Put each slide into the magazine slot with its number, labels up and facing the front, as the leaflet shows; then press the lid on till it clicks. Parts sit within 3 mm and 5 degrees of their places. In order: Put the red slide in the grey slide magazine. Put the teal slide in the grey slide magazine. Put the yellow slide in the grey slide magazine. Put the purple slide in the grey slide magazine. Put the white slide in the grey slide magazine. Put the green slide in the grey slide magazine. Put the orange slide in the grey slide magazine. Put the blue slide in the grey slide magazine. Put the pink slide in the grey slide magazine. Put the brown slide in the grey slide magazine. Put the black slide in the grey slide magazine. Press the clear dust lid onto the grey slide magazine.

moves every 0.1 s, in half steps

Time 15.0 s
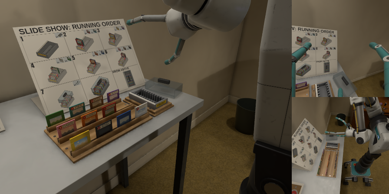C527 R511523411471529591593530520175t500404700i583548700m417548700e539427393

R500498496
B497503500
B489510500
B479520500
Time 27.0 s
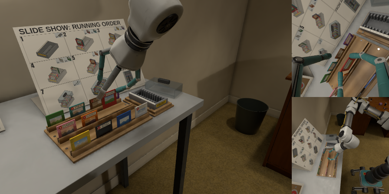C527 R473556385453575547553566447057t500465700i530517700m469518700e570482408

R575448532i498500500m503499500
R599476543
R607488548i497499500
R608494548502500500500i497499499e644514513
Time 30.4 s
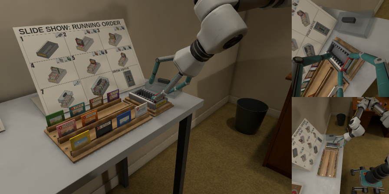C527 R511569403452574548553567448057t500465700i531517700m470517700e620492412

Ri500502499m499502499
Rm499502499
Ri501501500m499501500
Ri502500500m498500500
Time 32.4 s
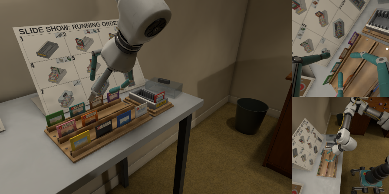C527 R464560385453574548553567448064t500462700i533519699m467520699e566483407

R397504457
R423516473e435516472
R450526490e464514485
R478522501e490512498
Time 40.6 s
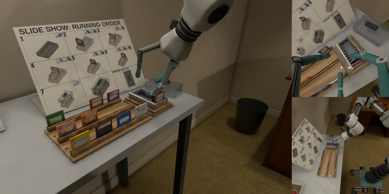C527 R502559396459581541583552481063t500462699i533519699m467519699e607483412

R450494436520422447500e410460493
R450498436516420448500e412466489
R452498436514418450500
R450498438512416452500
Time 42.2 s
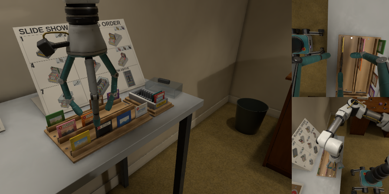C527 R469561352501600500461501592063t500462699i533519699m467519699e547480397

R454508442482412487500e431536460
R465522455484434491500e451534470
R483532471490460496500
R494528486496482498500
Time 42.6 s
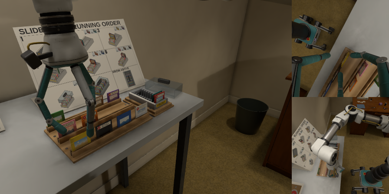C527 R464564344507599493432510572063t500462699i533519699m467519699e538486391

hold
hold
R500498496
hold
hold
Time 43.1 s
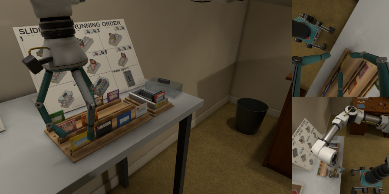C527 R464566344508599493430511570063t500462699i533519699m467519699e537487391

R502508496
R504516494
R504522494
R502520496
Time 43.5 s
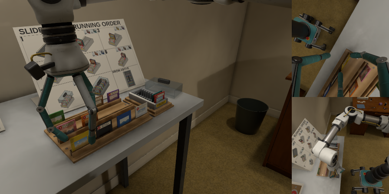C527 R465568344508599493430511570063t500462699i533519699m467519699e537488391

R500518498
R500516498
R500512498
hold
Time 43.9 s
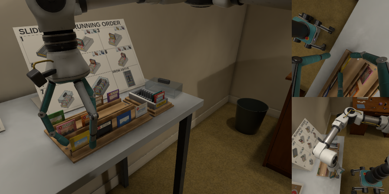C527 R465572344508599493430511570063t500462699i533519699m467519699e537490391

R500500496
Rt500502500i498499500m502499500
Ri498498500
Rt500506499i492495499m508495499
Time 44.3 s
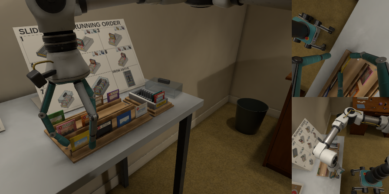C527 R465572343508599493430511570060t500464699i531518699m468519699e537490391

Rt500502500i498499500m502498500
Rt500503500i496498500m504498500
Rt500499501i500501501m501501501
hold
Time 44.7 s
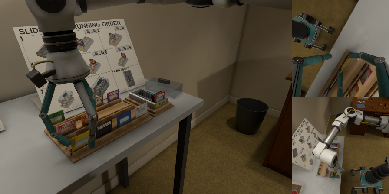C527 R465572343508599493430511570056t500466699i530517700m469517700e537490391

hold
hold
R500474498m502500500
R500448498i498500500
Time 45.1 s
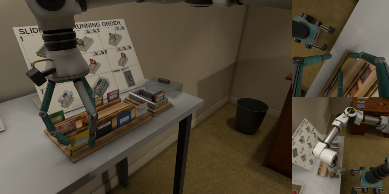C527 R465570344508599493430511570057t500466700i531517700m470518700e537490391

R502414500500504502500
R508398506502514500500i498500499
R521412529506542500500i498500499m502499499
R534444551508574498500e551456528
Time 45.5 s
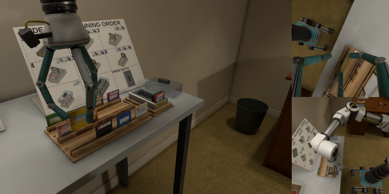C527 R466555347506600494441509580057t500466700i531517699m470517700e540482392

R546474568510596498500
R550490574510606500500i497500500
R552498576510608500500
R550500576510610500500
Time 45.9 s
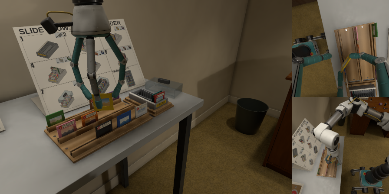C527 R475553360503600496500504600056t500466700i530518700m470517699e552477399

R550500574508610502500i497499499e571482530
R550498574508610502500m503499500
R552498574506608504500
R550500574506608504500
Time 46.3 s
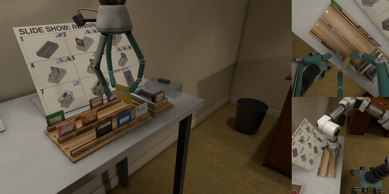C527 R484553374499600500562501578056t500466700i530517699m470517700e565474404

R550500576506608506500m503500500
R550500574504610506500i497499500e575492518
R550498574504610508500e577492517
R552500574502610508500m504500500e578496515
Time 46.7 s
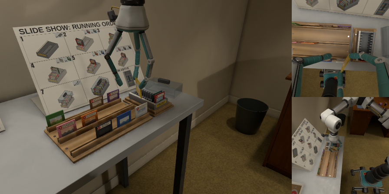C527 R492554388496600503597503523056t500466700i530517699m470517700e579472408

R550498574502608510500e578498513
R550500574500608510500m504499499e574502510
R550500574500608510500e572504508
R548502572498604512500e568508506
